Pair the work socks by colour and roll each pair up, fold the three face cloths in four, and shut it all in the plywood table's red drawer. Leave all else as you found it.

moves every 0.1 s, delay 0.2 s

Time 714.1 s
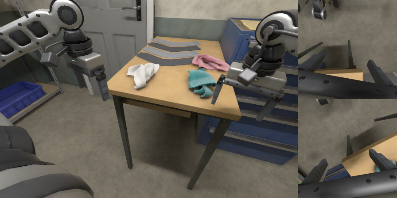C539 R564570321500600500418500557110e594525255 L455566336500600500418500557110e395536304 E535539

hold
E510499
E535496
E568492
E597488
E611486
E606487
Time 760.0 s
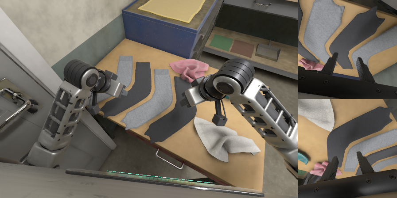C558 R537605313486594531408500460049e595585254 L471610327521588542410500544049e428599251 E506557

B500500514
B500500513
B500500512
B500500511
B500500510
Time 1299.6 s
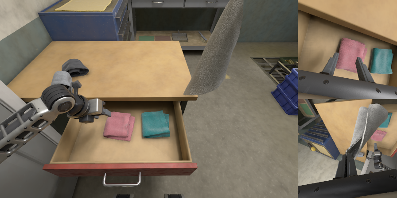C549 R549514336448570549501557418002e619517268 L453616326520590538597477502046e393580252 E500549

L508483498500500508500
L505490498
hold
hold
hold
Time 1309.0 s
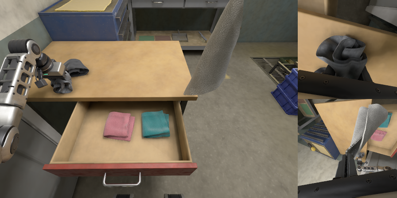C549 R549514336448570549501557418002e619517268 L401607364499595531400500498041e409576278 E500549

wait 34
L500501500500500499490
L501501500501499499490
L501501500501499500492
L500501500500500500500
hold
hold
L500501500
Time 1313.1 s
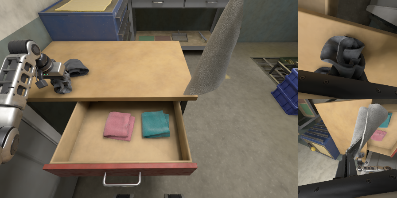C549 R549514336448570549501558418002e619517268 L401607364500595531400500497027e409576278 E500549

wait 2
L501494498
L502488497
L502484496501500501503
L503483496502500501500
L507484492503500500497
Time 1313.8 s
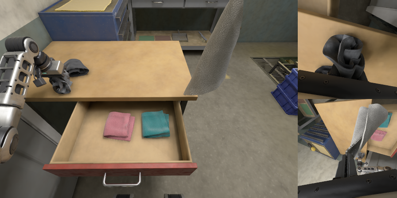C549 R549514336448570549501557418002e619517268 L402604363500595531400500498028e409576278 E500549

L511486489503500500500
L513486487503500500500
L514486487504500500500
L513487487504500500500
L512488488503500500500
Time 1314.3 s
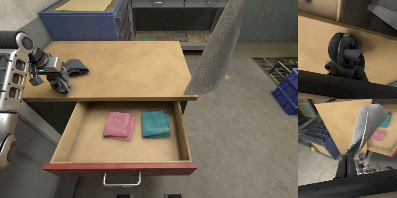C549 R549514336448570549501557418002e619517268 L407596357499593537400500498027e408578274 E500549

L508492492502500500500
hold
hold
hold
hold
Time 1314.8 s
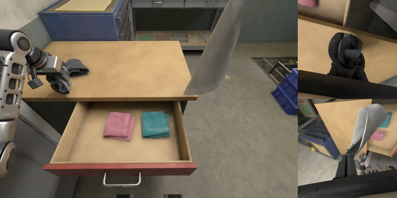C549 R549514336448570549501557418002e619517268 L411592353499591541400500497027e407581271 E500549

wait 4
L509502488500500501500
L517504476501500502500
L521505471501501502500
L520505472501501502500e506516481
L520505472501500502500
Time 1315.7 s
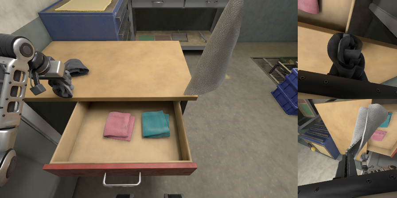C549 R549514336448570549501557418002e619517268 L416593347497591542400498498027e408584267 E500549

L521505472501500502497
L521505472501500502496
L520506472500500502500
L519511474498500501500
L517515476496500501500
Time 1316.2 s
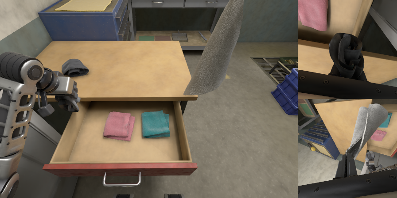C549 R549514336448570549501557418002e619517268 L427595331494590544400494498025e411592257 E500549

L515517477495500501500
L515517478495500501500
L516518477495500500500
L515519477495500500500
L511525477493499501500
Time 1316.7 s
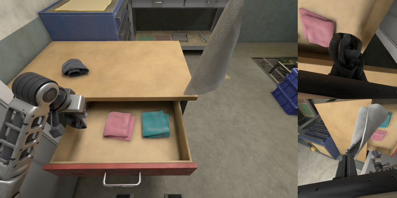C549 R549514336448570549501557418002e619517268 L436603319492592537400492498025e413596248 E500549

L508532477491499501500
L507535477491499501500
L506532479492499501500
L503519487495500501500
L501507495
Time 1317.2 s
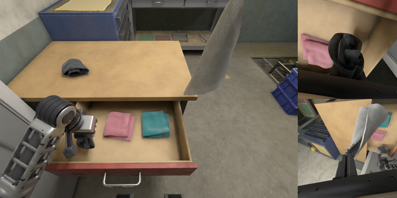C549 R549514336448570549501557418002e619517268 L441619306490597524401490498025e416599238 E500549

L500501499499500500500
hold
L500499501
hold
hold
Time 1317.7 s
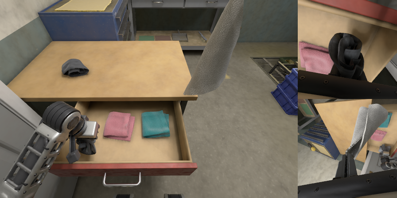C549 R549514336448570549501557418002e619517268 L442622304489597520401490498025e416599235 E500549

hold
L499507498499500500500
L498515496497500500500
L497518494497500500500
L496517495497499500500
L491514496497499500500
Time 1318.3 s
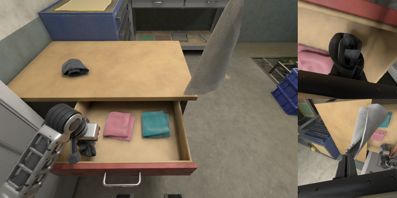C549 R549514336448570549501557418002e619517268 L441626303489598518401490498025e416599234 E500549

L486511497497500500500
L483511497
L483510497498500500500
L489509498498500500500
L495507500498499500500
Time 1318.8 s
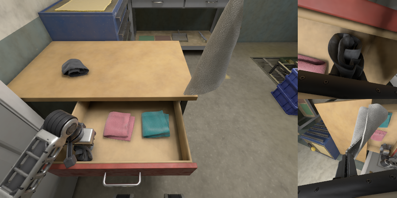C549 R549514336448570549501557418002e619517268 L435634301489599513401490498025e414598230 E500549

L499504500
L500501500499500500500
hold
hold
L501500500500500500521
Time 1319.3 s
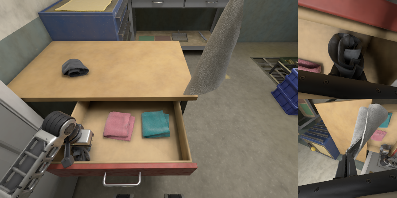C549 R549514336448570549501557418002e619517268 L433636301490599510401490498025e412598230 E500549

L502499499500500500540
L503498499500500500522
L503498500
hold
hold
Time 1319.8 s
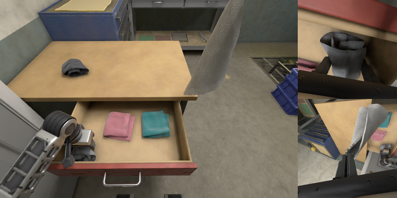C549 R549514336448570549501557418002e619517268 L434636300490599510401490498066e413598230 E500549

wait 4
L502497500500500501512
L504493500501500501517
L505485500503500500500
L503477500506500499505
L502472501507501499500
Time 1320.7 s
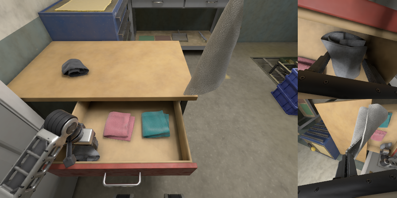C549 R549514336448570549501557418002e619517268 L435633300489599511401489498083e413598231 E500549

L501474501506501499500
L501484501504500499500
hold
hold
hold
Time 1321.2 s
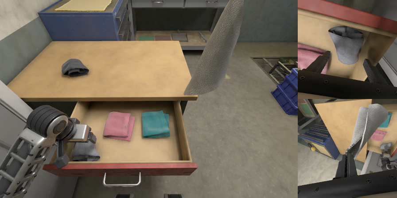C549 R549514336448570549501557418002e619517268 L436622301491597521400491497088e412598230 E500549

hold
L499487508503501499504
L498474517506501499508
L497469521507501499500
L497469520508501498504
L498469520508501498500e489491521
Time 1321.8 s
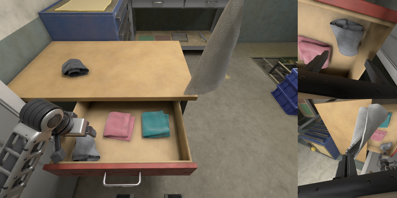C549 R549514336448570549501557418002e619517268 L436615305492596527400492498096e412597233 E500549

L497470522507500499500e478485524
L492476528506500499500e475480525
L488481534505500498505e476478524
L486483537505500498500e477476523
L485483537505501498500e483479521
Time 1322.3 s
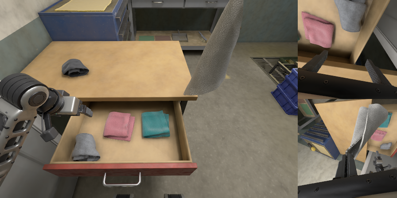C549 R549514336448570549501558418002e619517268 L433600318495592539400495498105e404591246 E500549

L485483537505501498500
L485483537505500498505
L485483537505500498500
L485484537505500499500
L484491537504500499500
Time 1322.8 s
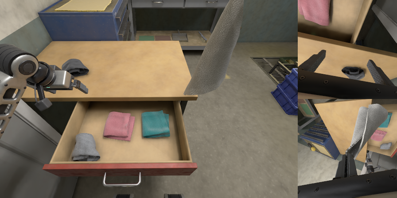C549 R549514336448570549501557418002e619517268 L424591339498588547400499498110e398582258 E500549

L483498537503500500500
L482501537
L482502537502500500500
L483502537502500500500
L483502537502500501500
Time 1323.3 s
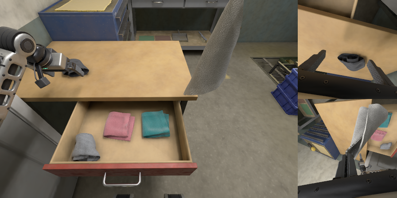C549 R549514336448570549501558418002e619516268 L415588359499586551400500498110e400576269 E500549

L482501537503500501500
L483501534
L490501521
hold
hold
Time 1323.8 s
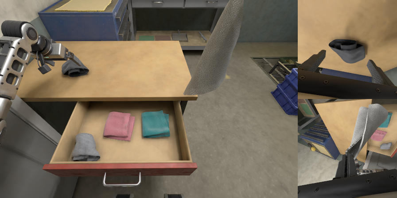C549 R549514336448570549501558418002e619516268 L406588378499584554400500499110e405569280 E500549

hold
hold
hold
L497503508500492500500
L494507515501485500500
L494508518501483500500
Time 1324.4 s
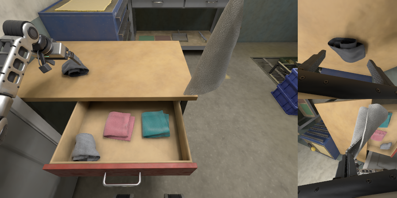C549 R549514336448570549501557418002e619517268 L406588378499584554400500498110e405568281 E500549

L494508517500483500500
L494507517500482499500
L494508516500484500500
L495510512501490500500
L497512507
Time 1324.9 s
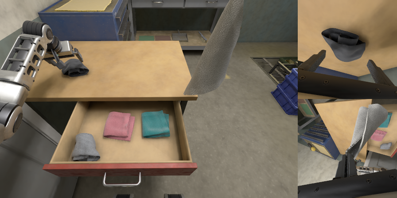C549 R549514336448570549501557418002e619516268 L402593387483584551405500468110e413565289 E500549

L498514504
L499514504
L499515503
L500515501
L500516500
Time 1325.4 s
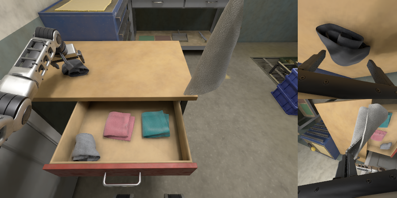C549 R549514336448570549501557418002e619516268 L401599391479584550408501460110e417563292 E500549

L500515500
L500509500
hold
hold
hold
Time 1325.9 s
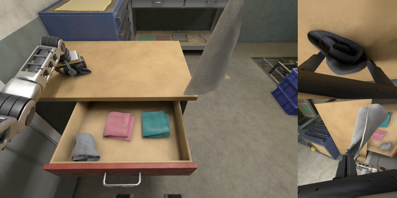C549 R549514336448570549501557418002e619517268 L401606392479584550408501460110e419564292 E500549

hold
L501501499499500501482
L501501498499500501465
hold
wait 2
L500501500499500500490
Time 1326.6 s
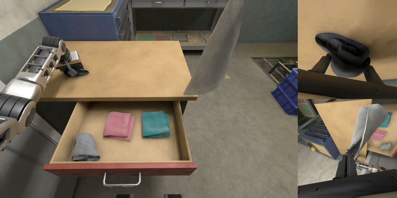C549 R549514336448570549501557418002e619517268 L401606391478584550408500460075e419564292 E500549

L500501500499500500490
L500501500500501500490
L500500500500501501490
L499501500500500501500
hold
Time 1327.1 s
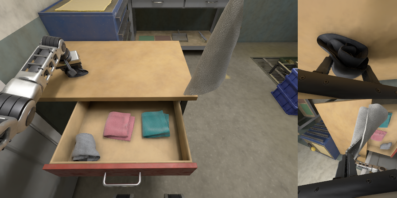C549 R549514336448570549501557418002e619517268 L401606391479584550408500461056e419564292 E500549

hold
L500501500500500500490
L500501500500500500490
L499501500500500500494
hold
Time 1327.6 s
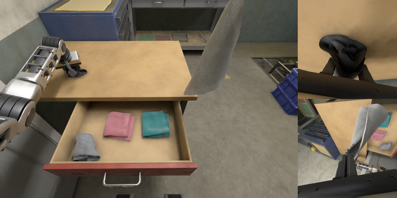C549 R549514336448570549501558418002e619517268 L401606391478584550408500461046e419564292 E500549

L500501500499500500490
L500501500499500500490
L500501500500500500500
hold
L500501500500500500492
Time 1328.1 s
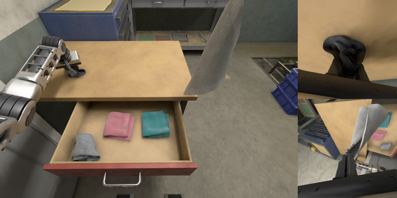C549 R549514336448570549501558418002e619517268 L401606391478584550408500461032e419564292 E500549

hold
hold
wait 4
L503487494499500499500
L507475488498500499500
L509471483498503499500
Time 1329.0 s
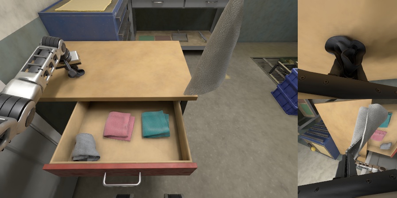C549 R549514336448570549501558418002e619517268 L401606391478584550408500461026e418564292 E500549

L511475479498506499500
L511477478498508499500
L511479479498508499500
L507486487498505499500
L503495496499502500500
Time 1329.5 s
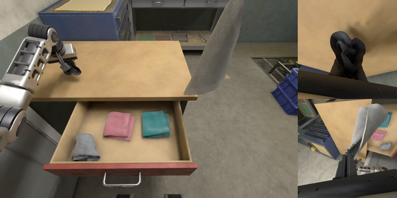C549 R549514336448570549501557418002e619517268 L406593382483586548405500468025e413568286 E500549

hold
L500500500
hold
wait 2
L507501486500502500500
L515502471499504501500
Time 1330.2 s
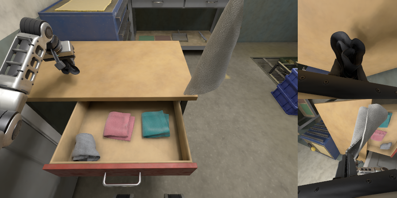C549 R549514336448570549501557418002e619516268 L408590378486587548404500472025e411569285 E500549

L518502465498505501500
L518502466498506501500
L518503466499506501500
L518503465499505501500
L518503465498505502500
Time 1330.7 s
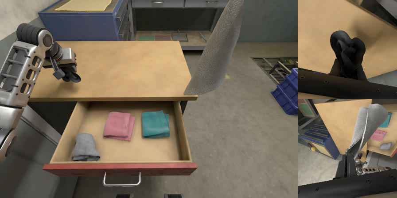C549 R549514336448570549501557418002e619517268 L415591365488587547402498479025e407576277 E500549

L518503465498505502500
L518506466498505501500
L518508466498505501500
L518510466498505502500
L518510467498505503500
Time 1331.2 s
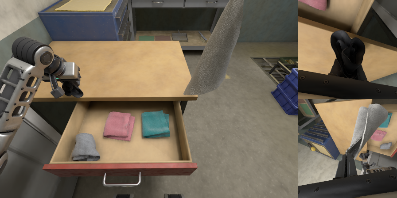C549 R549514336448570549501557418002e619517268 L425592346489588546401495488025e404582266 E500549

L518510467497505502500
L517511469497504502500
L512519481498502502500
L507527493498501502500
L504530500
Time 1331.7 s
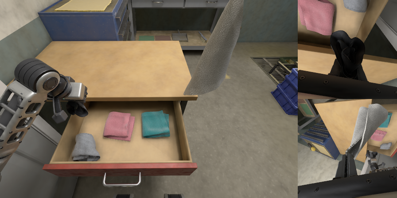C549 R549514336448570549501557418002e619517268 L434598328490589544401490497025e403587256 E500549

L504530501498500501500
L504530500
L504531501498500502500
L504535508497500503500
L504535514497500504500
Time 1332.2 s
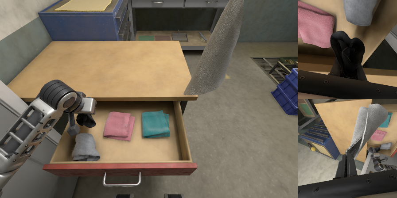C549 R549514336448570549501557418002e619516268 L437613327488590541401487497025e405590250 E500549

L502522510498500503500
hold
L500500500
hold
hold
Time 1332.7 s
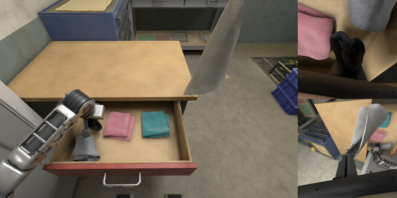C549 R549514336448570549501557418002e619516268 L438627331483591537402482498025e409593252 E500549

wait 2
L496505501
L491511503
L489513503499500499500
L489513503
L489513502
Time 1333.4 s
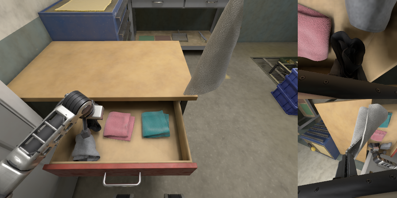C549 R549514336448570549501557418002e619517268 L437629331483591537402483498025e408592251 E500549

L489513501e493497496
L493508500
hold
hold
L500500500
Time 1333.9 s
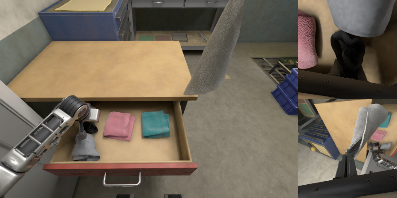C549 R549514336448570549501557418002e620516268 L431635332484592537401483498025e406591249 E500549

L500500500500500500521
L501500500
L502499499501500499523
L503499500
L504498500500500498514
L505497500500500498500
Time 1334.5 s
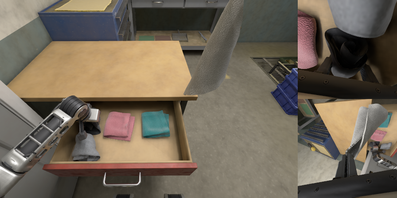C549 R549514336448570549501557418002e619516268 L432635332484591537401484498066e406592249 E500549

L505497499500500498500
L504498499500500498500
hold
hold
hold
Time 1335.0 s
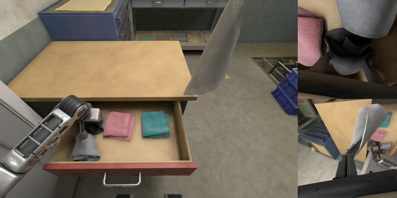C549 R549514336448570549501557418002e619517268 L434634332487592537401487498080e406592249 E500549

hold
L503487500500500499510
L505475499500500498513
L504470497501500498500
L502472495501500498504
L502472495502500498500
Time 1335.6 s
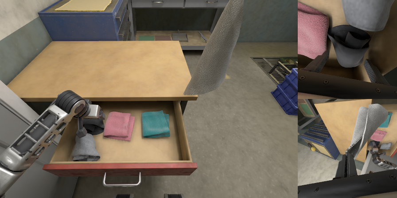C549 R549514336448570549501557418002e619517268 L436627332490592538401490498093e406591250 E500549

L503472495503500498496
L504471494505501498500
L505470493507501498500
L506469493509500498500
L506472494509500498500
